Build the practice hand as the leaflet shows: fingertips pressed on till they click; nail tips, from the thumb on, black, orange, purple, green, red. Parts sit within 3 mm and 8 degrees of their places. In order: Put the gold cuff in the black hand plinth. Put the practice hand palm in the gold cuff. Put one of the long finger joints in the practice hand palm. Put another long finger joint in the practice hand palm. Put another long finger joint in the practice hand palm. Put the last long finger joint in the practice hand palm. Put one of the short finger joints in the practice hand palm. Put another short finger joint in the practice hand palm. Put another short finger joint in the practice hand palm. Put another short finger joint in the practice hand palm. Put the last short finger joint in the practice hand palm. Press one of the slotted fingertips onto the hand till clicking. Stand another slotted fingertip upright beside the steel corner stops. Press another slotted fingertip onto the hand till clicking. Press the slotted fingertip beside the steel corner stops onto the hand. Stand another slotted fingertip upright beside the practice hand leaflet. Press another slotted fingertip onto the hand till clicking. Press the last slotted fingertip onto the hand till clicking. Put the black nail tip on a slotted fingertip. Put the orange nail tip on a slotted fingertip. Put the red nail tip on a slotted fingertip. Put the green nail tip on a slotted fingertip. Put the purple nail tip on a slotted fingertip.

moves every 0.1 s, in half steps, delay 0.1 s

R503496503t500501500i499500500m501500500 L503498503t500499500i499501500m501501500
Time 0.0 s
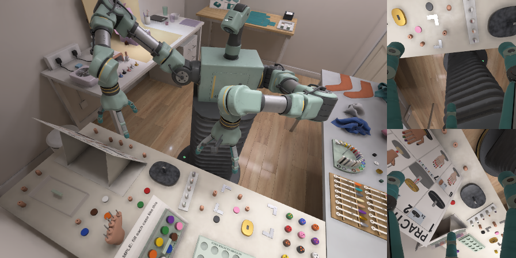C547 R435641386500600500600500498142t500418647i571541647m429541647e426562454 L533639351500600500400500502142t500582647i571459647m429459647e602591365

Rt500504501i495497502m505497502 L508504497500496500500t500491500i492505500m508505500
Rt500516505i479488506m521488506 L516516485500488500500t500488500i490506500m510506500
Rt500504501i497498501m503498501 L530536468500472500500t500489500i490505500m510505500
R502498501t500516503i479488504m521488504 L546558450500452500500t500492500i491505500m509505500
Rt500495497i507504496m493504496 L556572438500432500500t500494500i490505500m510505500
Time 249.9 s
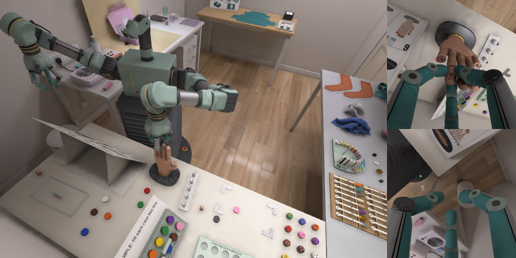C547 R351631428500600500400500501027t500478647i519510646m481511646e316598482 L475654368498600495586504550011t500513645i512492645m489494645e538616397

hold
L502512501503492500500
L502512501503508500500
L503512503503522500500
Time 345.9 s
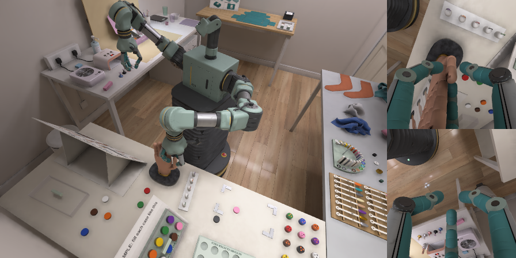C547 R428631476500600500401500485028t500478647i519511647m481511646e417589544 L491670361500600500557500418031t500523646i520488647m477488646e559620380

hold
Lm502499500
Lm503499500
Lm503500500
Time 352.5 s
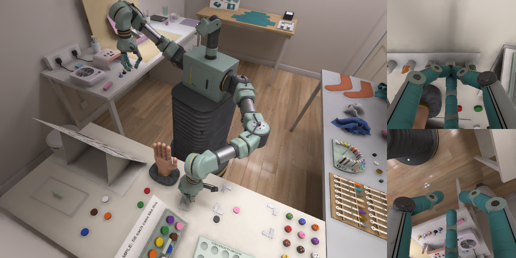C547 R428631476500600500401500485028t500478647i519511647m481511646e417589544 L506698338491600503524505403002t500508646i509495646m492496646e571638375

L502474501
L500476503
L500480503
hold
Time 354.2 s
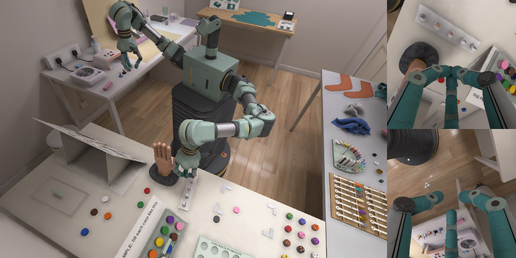C547 R428631476500600500401500485028t500478647i519511647m481511646e417589544 L501670348491599493575502433002t500508646i508496646m492496646e571624378

L464430572495424503500
L467444569496438502500
L476470553496456502500
L484492537497472500500
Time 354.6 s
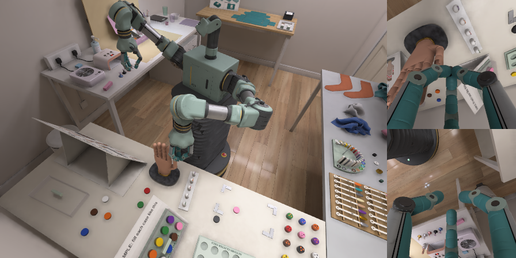C547 R428631476500600500401500485028t500478647i519511647m481511646e417589544 L495659359494599486596502472002t500508646i508496646m492496646e566617380

hold
L498504509500494500500
hold
hold
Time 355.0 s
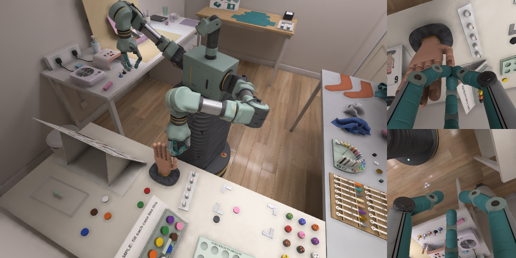C547 R428631476500600500401500485028t500478647i519511647m481511646e417589544 L493658364496599484599502484002t500508646i508496646m492496646e563617380

hold
L503500500500494500500
L503502500502488501500
L503504500502488501500
hold
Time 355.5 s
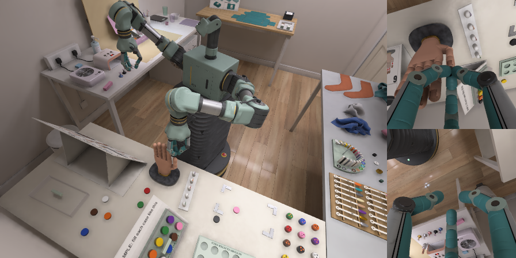C547 R428631476500600500401500485028t500478647i519511647m481511646e417589544 L493659364496599484599502487002t500508646i508496646m492496646e563617380

L502504501
L502504501
L502506501
L501506498
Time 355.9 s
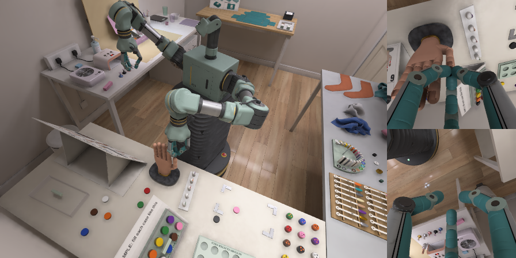C547 R428631476500600500401500485028t500478647i519511647m481511646e417589544 L493660364496599484599502490002t500508646i508496646m492496646e563618380

L501504498
L501504498
hold
L502504501
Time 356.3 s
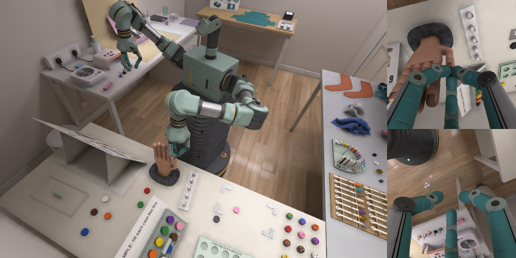C547 R428631476500600500401500485028t500478647i519511647m481511646e417589544 L492661363496599484599502490002t500508646i508496646m492496646e563618380

L502504501
L502506501
hold
hold
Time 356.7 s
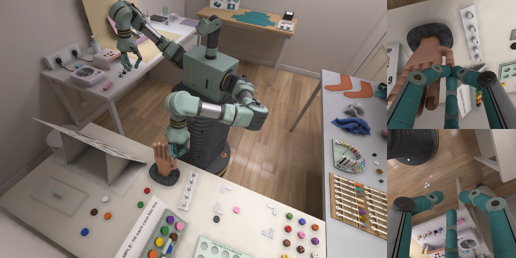C547 R428631476500600500401500485028t500478647i519511647m481511646e417589544 L492662363496599484599502490002t500508646i508496646m492496646e563619379

hold
L502498501
hold
hold
L502500501
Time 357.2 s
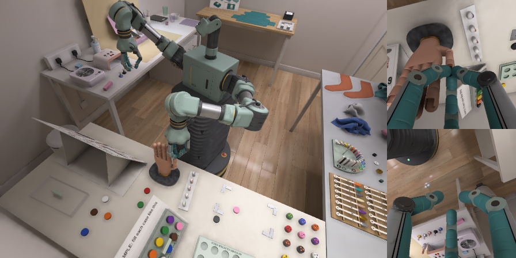C547 R428631476500600500401500485028t500478647i519511647m481511646e417589544 L492662363496599484599502490002t500508646i508496646m492496646e563619379

L502502501
L502502501
L502502501
hold
